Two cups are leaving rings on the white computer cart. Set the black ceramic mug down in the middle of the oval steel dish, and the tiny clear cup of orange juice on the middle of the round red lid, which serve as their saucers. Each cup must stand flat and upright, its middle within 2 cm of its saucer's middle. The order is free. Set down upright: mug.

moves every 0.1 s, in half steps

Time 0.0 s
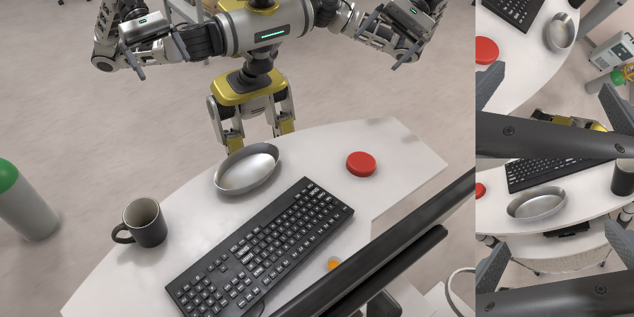C549 R451612420547560435419501442110e390637480 L578611429429550451430462561110e631646491

R500500500500500500460
R507502489500500500460
R515504474502500502460
R528510452
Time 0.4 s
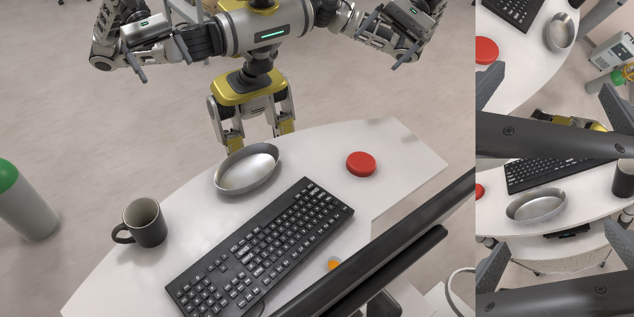C549 R453612418547560435419501442110e390635478 L578611430429550451430462561110e631646491

R541514430502502502500
R552516417504502503500
R557518410504502503460
R559520410504504501484e508460390
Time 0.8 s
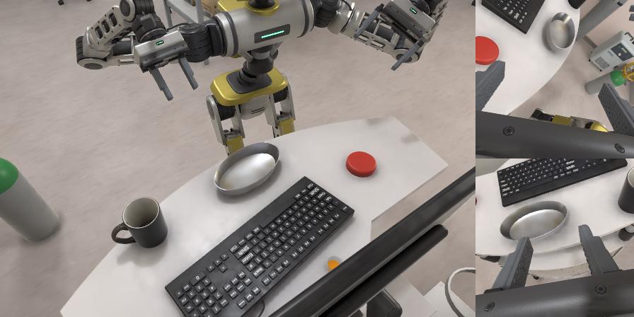C549 R465617399544564437418501443054e388624463 L578611429429550450430462561110e631646491

R561522412504504501500
R563522411502502504500
R565524413502502504500
R566526417504502503500
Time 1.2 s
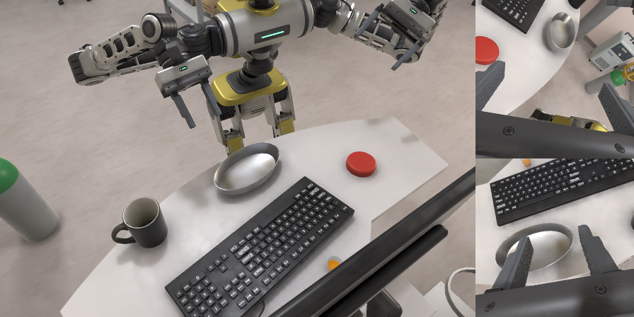C549 R479622380542567439417501444054e395620438 L578611429429550450430462561110e631646491

R568528419504502503500
R570528420504504501500e565506409
R573530422504504501500
R573530426502502504500
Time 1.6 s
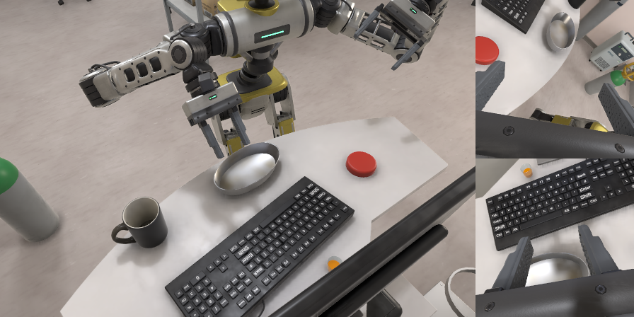C549 R494628364540570441416501446054e409622417 L578611430429550450430462561110e631646491

R573534428502502504500
R575534428504502503500
R576534430504502503500
R578536430502504504500
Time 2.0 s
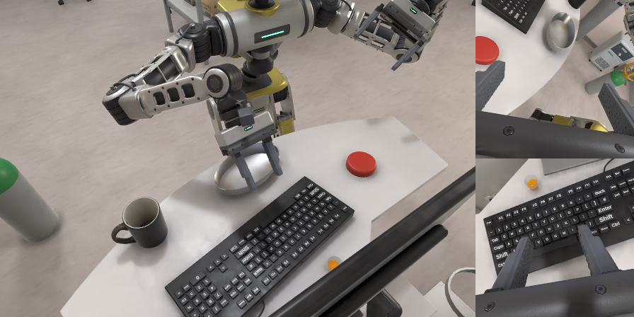C549 R509635351537573443416501446054e426624404 L578611429429550450430462561110e631646491

R578536430502504504500
R576536432504502503500
R576538432504502501500
R574542432504502501500
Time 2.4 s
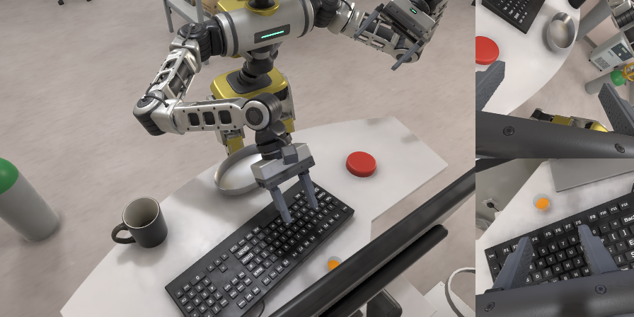C549 R528644334534576445415501448054e446626396 L578611429429550450430462561110e631646491

R572544432502502504500
R563544440502502504500
R550542451502502502500
R534536465
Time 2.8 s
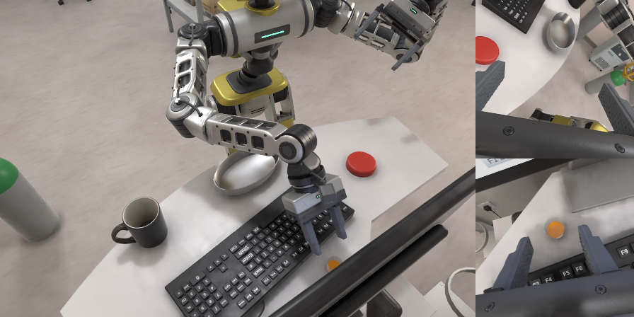C549 R540654323532578447414500449054e465627395 L578611429429550450430462561110e631646491

R519530477500502500500
R508518487
hold
R498500500500500500500
